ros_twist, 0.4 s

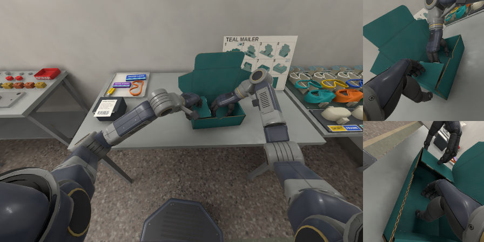R 581 -145 18, 1 0 -100, -3 100 0, 45, tips 15 17 125, 21 77 125, 4 77 125, -12 77 122, -28 80 109. L 521 -3 84, 22 -20 -95, -83 47 -29, 61, tips 15 -9 124, 23 -87 125, 4 -83 124, -13 -85 122, -28 -87 109. Base. Head 7 51. Camera 104 10 518, 63 7 -77, 11 -99 0

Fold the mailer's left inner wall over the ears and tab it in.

right_twist: {linear: {x: 0.001, y: 0.000, z: -0.001}, angular: {x: 0.00, y: 0.00, z: 0.00}}
right_gripper: {position: 0.051}
right_thumb: {thumb_x: 0.000, thumb_y: 0.000, thumb_z: 0.000}
right_index: {index_x: 0.000, index_y: 0.000, index_z: 0.000}
right_middle: {middle_x: 0.000, middle_y: 0.000, middle_z: 0.000}
right_ring: {ring_x: 0.000, ring_y: 0.000, ring_z: 0.000}
right_little: {little_x: 0.000, little_y: 0.000, little_z: 0.000}
left_twist: {linear: {x: 0.026, y: -0.016, z: -0.008}, angular: {x: 0.10, y: -0.10, z: -0.52}}
left_gripper: {position: 0.061}
left_thumb: {thumb_x: 0.000, thumb_y: 0.000, thumb_z: 0.000}
left_index: {index_x: -0.001, index_y: 0.002, index_z: 0.000}
left_middle: {middle_x: 0.000, middle_y: 0.000, middle_z: 0.000}
left_ring: {ring_x: 0.000, ring_y: 0.000, ring_z: 0.000}
left_little: {little_x: 0.000, little_y: 0.000, little_z: 0.000}
cmd_vel: {linear: {x: 0.000, y: 0.000}, angular: {z: 0.000}}
head: {pan: 0.00, tilt: 0.00}
